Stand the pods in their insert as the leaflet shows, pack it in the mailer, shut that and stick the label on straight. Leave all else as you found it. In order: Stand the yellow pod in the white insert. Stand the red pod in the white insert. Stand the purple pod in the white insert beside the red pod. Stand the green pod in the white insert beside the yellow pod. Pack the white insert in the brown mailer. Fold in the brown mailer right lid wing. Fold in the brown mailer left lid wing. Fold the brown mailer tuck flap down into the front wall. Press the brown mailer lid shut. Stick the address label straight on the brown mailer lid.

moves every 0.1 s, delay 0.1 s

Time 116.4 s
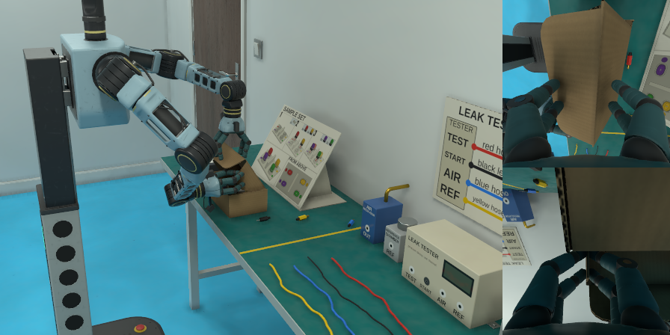C521 R494676680592493539461500592000t519496631i519508631m481507630r481495630e464627608 L486662703496600498592504539071t518543631i519455631m481457631r481543631e429595752

Rt500519489i500470480m500471481r500525484 Li500500499
Rt500507497i500489495m500489495r500509496 Li500501500
Rt500499500i500501500m500501500r500499500 Li500501500
Rt500497500i500503500m500503500r500497500 Li500501500
Rt500496500i500505500m500505500r500496500 Li500501500
Rt500486500i500513500m500513500r500487500
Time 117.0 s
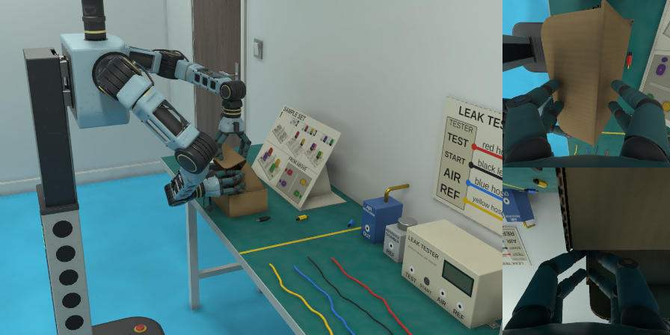C521 R494676680592493539461500592002t519492631i519510631m481510631r481492630e464627608 L486662703496600498592504539071t518543631i519456631m481457631r481543631e429595752

Rt500485499i500509500m500510500r500485500 Li500502500
Rm500506500r500491500
Rt500498500i500501500m500501500r500497500
Rr500501500
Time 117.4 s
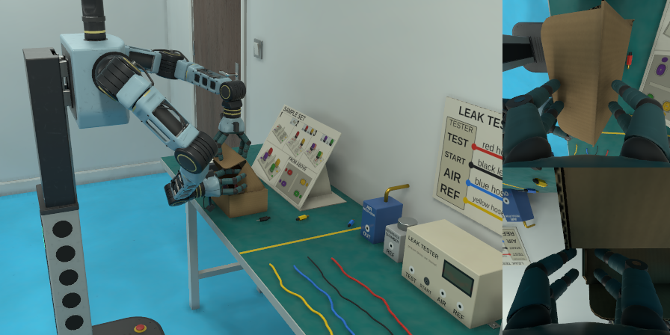C521 R494676680592493539461500592026t519478630i519520631m481520631r481479631e464627608 L486662703497600498592504539071t518543631i519456631m481457631r481543631e429595752

Rt500503500 Li500502500
hold
Rt500501500 Li500503500
R493499498
R487499494e495504493
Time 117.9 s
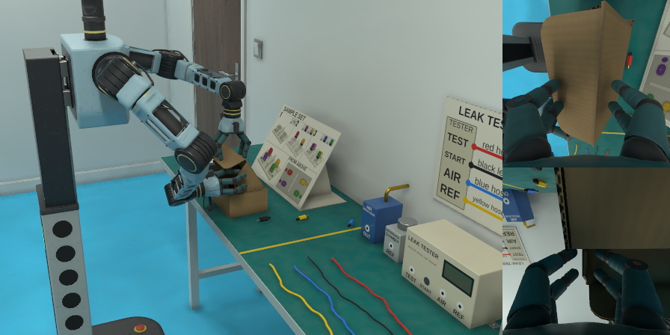C521 R494676680592493539461500592023t519480631i519520631m481520631r481480631e464627608 L486662703497600498592504539070t518543631i519456631m481457631r481543631e429595752

R477499488e490507486 Li500503501
R471497480e486508477
R476493468e489502466
R486487458
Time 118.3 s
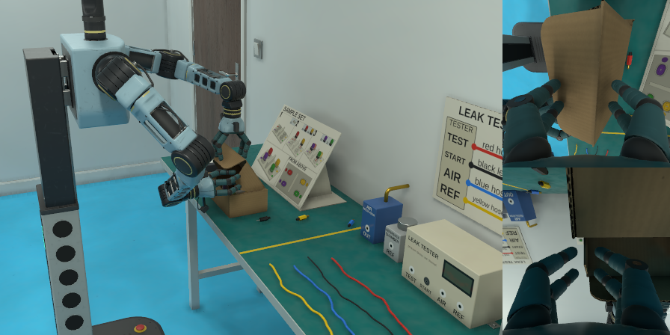C521 R486676676592494539461500592023t519480631i519520631m481520631r481480631e461629601 L486662703497600498592504539070t518543631i519457631m481457631r481543631e429595752

R499482450 Li500503500
R507479448e500476449 L500502501
R510480452e498476453 L500504501m500499500
R509483460 L500507501
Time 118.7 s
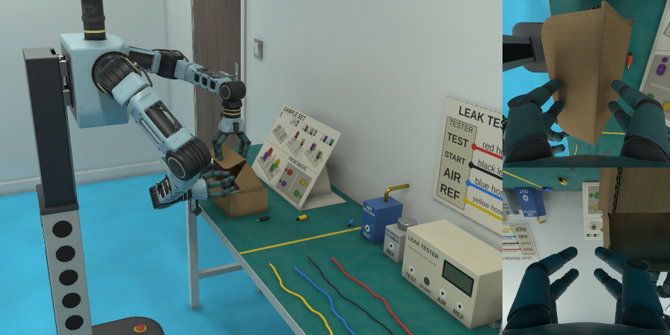C521 R486670659592494539460500592023t519480631i519520631m481520631r481480631e460622584 L486662703496600498592504539070t518543631i519457631m481457631r481543631e429595752

R505488472 L499510501501500499500
R503492482 L499513501501500497500
L500516502502500495500
L500517502503500493500
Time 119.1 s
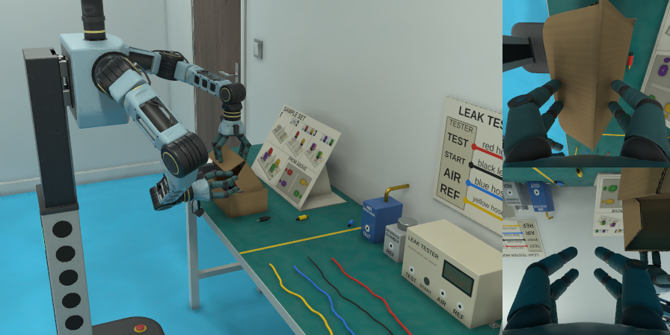C521 R488666650592494540460500592023t519480631i519520631m481520631r481480631e460617577 L486666703498600499592503539070t518543631i519457631m481456631r481543631e429597752

R500499500 L501518502503500492500
L501518502503500493500i500502500m500501500e499503500
L501518502503500493500
L500517501503500493500
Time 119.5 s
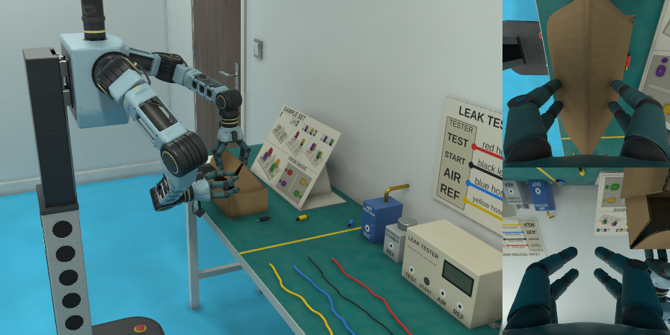C521 R488666649592493539461500592023t519480631i519520631m481520631r481480631e460617577 L486671703505600502592495539070t518543631i519457631m481456631r481543631e428598752

L499515501502500493500
L498514500502500494500
L496513500503500493500
L495513499503499492500t501500500
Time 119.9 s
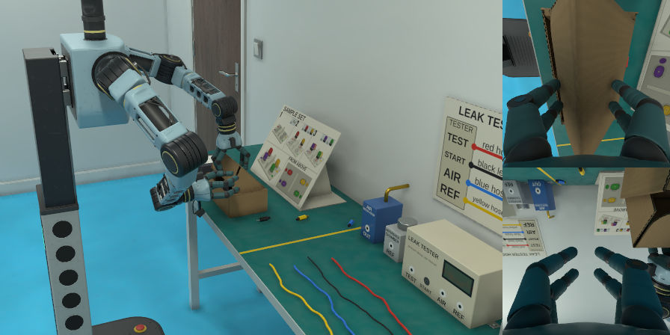C521 R488666649592493539461500592023t519480631i519520631m481520631r481480631e460617577 L486676704512599505591487539070t518543631i519457631m481456631r481543631e428600752

L494512499504500492500
L494512499503500492500m500502500
L494511499503500493500
L494510499502500494500i500503500r500498500
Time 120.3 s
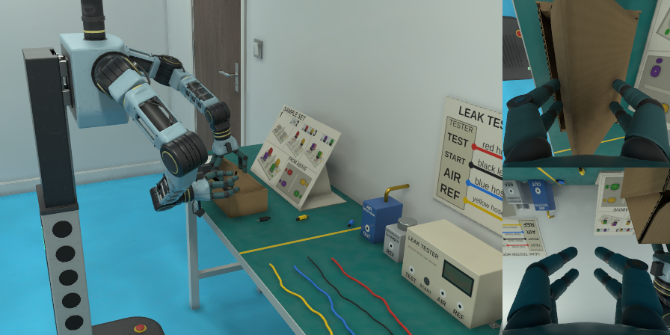C521 R488666649592493539461500592023t519480631i519520631m481520631r481480631e460617577 L485680703522597509589476538072t519544631i519457631m481456631r481545631e427601753

L494507498499500501500t500498500
L493505498496500508500r500496501
L493504498494500515500m500503500r500496501
L492504498493500518500t500494501i500508500m500508500r500491501
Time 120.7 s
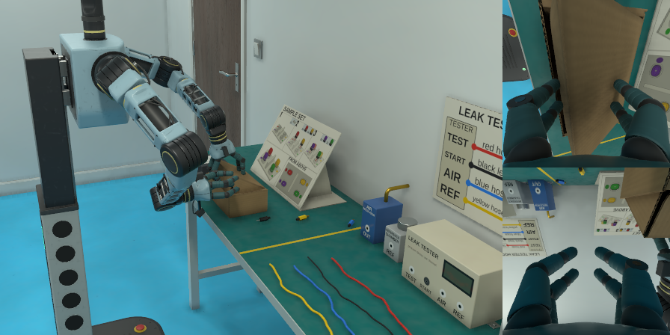C521 R488666650592493539461500592023t519480631i519520631m481520631r481480631e460617577 L484682702521597508590478538073t519546631i519456631m481456631r481546631e426602753

L492504498493500517500t500492500i500509500m500509500r500488500
L492504498493500515500t500492500i500509500m500509500r500488500
L492505498494500511500t500492500i500508500m500508500r500487500
L493506498496500509500r500490500
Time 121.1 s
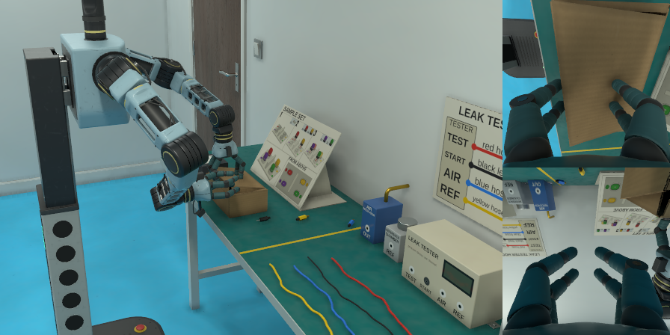C521 R488666649592493539461500592023t519480631i519520631m481520631r481480631e460617577 L482683701503600502592497539062t519541631i519463631m481463631r481543631e427603751

L495506499497500506500t500495500i500504499m500504499
L496505499498500505500t500502500i500496500m500495500r500499500
Lt500504500i500494500m500493500r500502500
Li500493500r500503500
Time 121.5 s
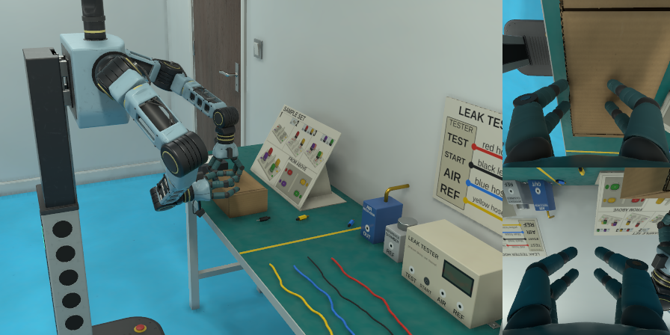C521 R488666650592493539461500592023t519480631i519520631m481520631r481480631e460617577 L480684701497600498592504539056t519538631i519465631m481465631r481538631e427605749

L498501500t500503500m500496500
Li500497500m500497500r500502500
hold
Li500498500
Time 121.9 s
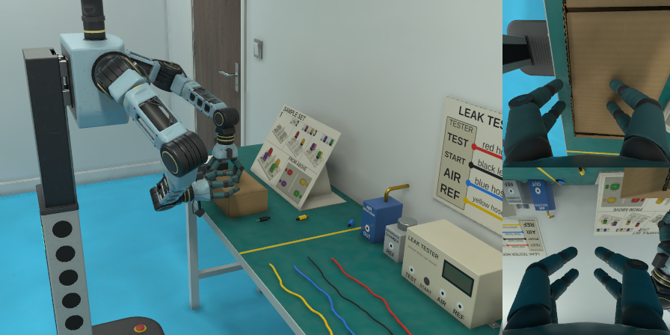C521 R488666649592493539461500592023t519480631i519520631m481520631r481480631e460617577 L480685701496600498592505539065t519540631i519459631m481459631r481540631e427605749

Lm500499500
hold
R500500501
Lt500502500m500499500
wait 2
L499496501r500502500
L499491501t500502500i500498500m500498500r500503500
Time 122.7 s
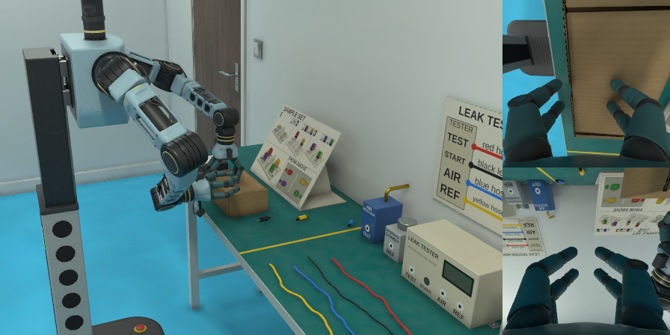C521 R488666650592493539461500592023t519480631i519520631m481520631r481480631e460617577 L480685701496600498592505539067t519541631i519459631m481458631r481540631e427605749

L499481501t500504500i500497500m500497500r500504500
L499474500t500504500i500496500m500496500r500505500
L498470500
L498472500e503485506
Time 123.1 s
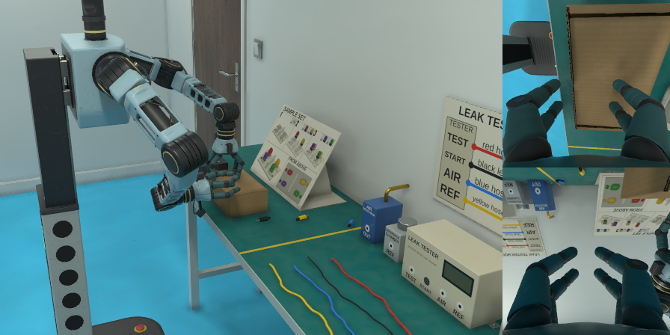C521 R488666650592493539461500592023t519480631i519520631m481520631r481480631e460617577 L480677701496600498592505539074t519545631i519455631m481455631r481545631e427602751

L498480501
Li500499500m500499500
hold
hold
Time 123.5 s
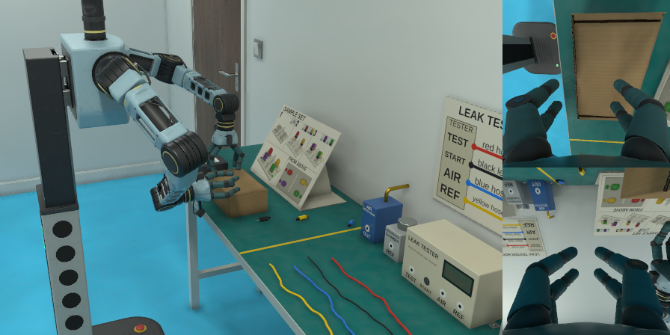C521 R488666650592493539461500592023t519480631i519520631m481520631r481480631e460617577 L480672701495600498592505539075t519546631i519454631m481454631r481546631e428599753

hold
R502498504494500501500t500505500i500495500m500495500r500504501 L497498502500500498500t500487500i500512500m500512500r500487500
R505497508487501502500 L495497505500500495500
R511495516477501504500t500505500i500495500m500495500r500504500 L490498511500499491500t500488500i500512500m500512500r500488500
R515495522468501506500t500505500i500495500m500495500r500505500 L485501516501499487500t500489500i500512500m500512500r500488500
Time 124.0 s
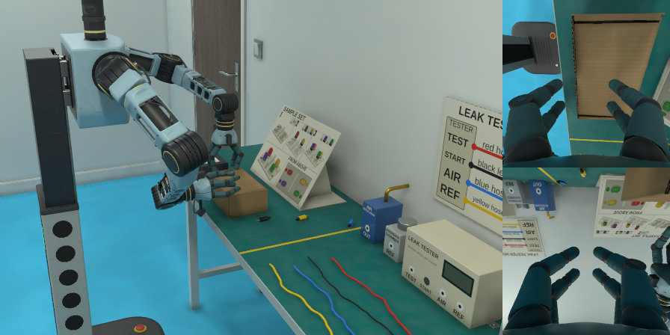C521 R490666651592498539461507592015t519485631i519516631m481516631r481483631e461616577 L479672702498600498592502539055t519535631i519463631m481463631r481536631e426598756

R519494528462499509500t500505500i500495500m500495500r500505500e517482506 L479504522501499484500t500496500i500505500m500505500r500494500
R520494530459497512500i500496500m500496500r500505500e520480510 L474507525502499481500t500487498i500519496m500519496r500481496
R519493531460495513500t500505498i500492497m500492497r500508497e522480514 L469509530503499479500t500497499i500505499m500505499r500495499
R517494530462493515500t500501500i500499500m500499500r500501500e522480516 L465511532504499478500t500488497i500518495m500519495r500482495
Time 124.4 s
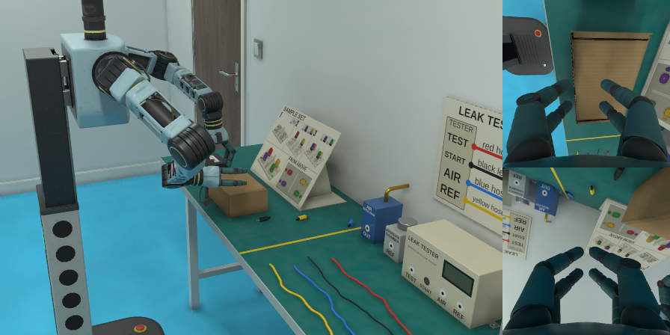C521 R496665660590524535458540581004t519490631i519511631m481511631r481489631e467610580 L473673709518598500590484540030t519523630i519477630m481477630r481522630e416598768

R515495528466490516500r500500501e521479518 L462511534505498478500t500503501i500496501m500496501r500505501
R514496526468489517500i500502501r500499501 L461511533505498479500i500494502r500506502
R514498524471487517500 L461511533506498480500
R513499522473486518500 L462511532507498481500
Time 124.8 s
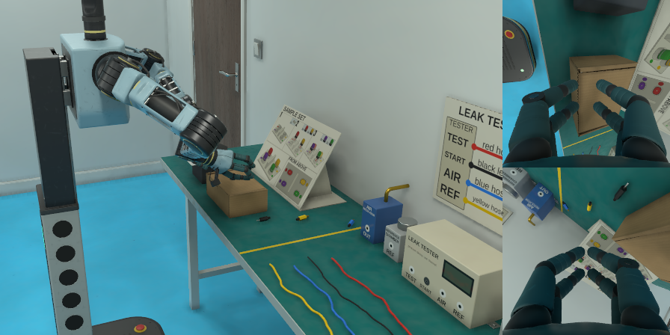C521 R502664669580553529441559555003t519491631i519510631m481510631r481490631e474603586 L462677721542591505582459541031t519524631i519477630m481478630r481523630e400600780

R512499521475484520500 L462510532508497482500
R510499520477482521500 L462510532509497483500
R508500518479480522500 L462510533510497483500
R507501516482479522500 L462510533511497483500
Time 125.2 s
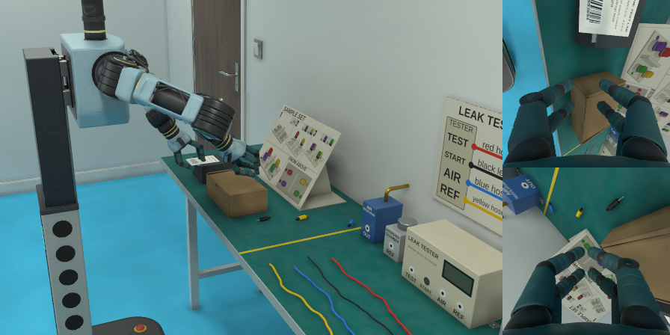C521 R506665676560576524420555525003t519491631i519510631m481510631r481490631e479595592 L450680732559579514570440538034t519525631i519475631m481475631r481525631e384602785

R506501515484477523500 L462510534513498483500
R505502513487476523500 L464511535514498483500
R504502512489475524500 L469513535516498484500e471510497
R502502510491476523500 L477514532515499486500
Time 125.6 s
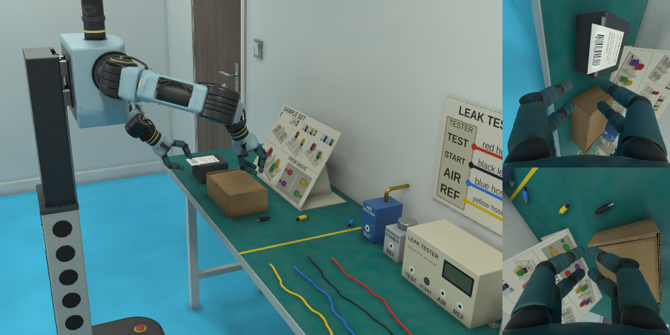C521 R508666681532592520406534494003t519491631i519510631m481510631r481490631e482590599 L438683744573563526556423531035t519525631i519474631m481475631r481525631e371604786

R501502508494477521500 L489514525512499490500
R499502505496480518500 L500512518508500494500
R499503502498484515500 L504508509
R498502501499488511500 L504503503
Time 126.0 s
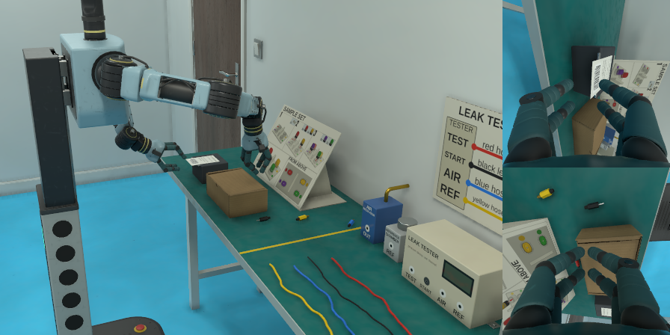C521 R508667684504598518406510468003t519491631i519510631m481510631r481490631e483590605 L435688753579551534546414521035t519525631i519474631m481475631r481525631e370607784

hold
R498500499
R499500499500499500500
hold
